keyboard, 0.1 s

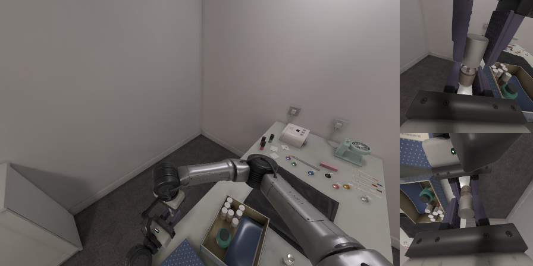R -104 534 245, -1 100 0, -87 -1 50, 27. L -103 588 248, 54 0 84, 84 0 -54, 26. Base. Camera 768, 0 61 79, 100 0 0

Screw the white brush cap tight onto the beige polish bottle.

R> e12 x3 L> x6
